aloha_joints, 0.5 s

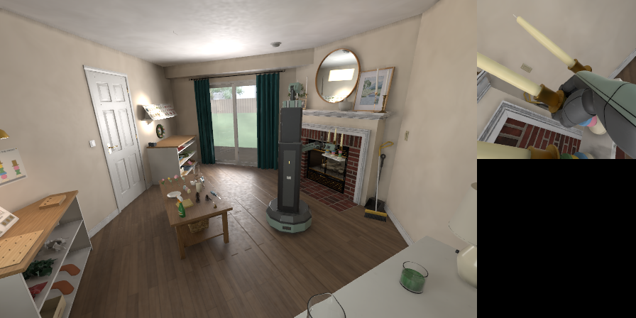R joints 85 -11 117 36 -34 62, 250 -516 262, 88 -47 -9, -48 -85 -22, 0, tips 18 52 146, 29 68 149, 8 66 147, -14 52 67. Torso joints 685. Base. Camera -2401 -108 853, 91 29 -29, 29 -95 -4
[1.481, -0.190, 2.047, 0.628, -0.599, 1.084, 0.00, 0.018, 0.052, 0.146, 0.029, 0.068, 0.149, 0.008, 0.066, 0.147, -0.014, 0.052, 0.067, 0.685, 0.000, 0.000, 0.000]

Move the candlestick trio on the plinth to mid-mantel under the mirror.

[1.486, -0.191, 2.066, 0.609, -0.622, 1.092, 0.00, 0.021, 0.065, 0.141, 0.029, 0.061, 0.146, 0.007, 0.060, 0.145, -0.014, 0.052, 0.067, 0.685, 0.009, 0.000, 0.000]
